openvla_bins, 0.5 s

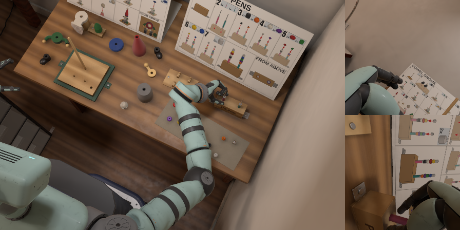R 181 -60 1380, 65 50 57, 44 -86 26, 13, tips 13 21 104, 13 57 105, 6 36 58. L -512 -128 1254, 94 -32 10, 34 92 -19, 81, tips 13 10 103, 18 -89 104, 3 -89 105. Base. Camera 1368, -1 -29 -96

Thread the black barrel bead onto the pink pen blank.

108 117 104 137 126 138 39 128 128 128 128 128 128 128 128 129 128 128 128 128 128 128 255 128 128 128 128 128 128 128 128 128 128 128 128
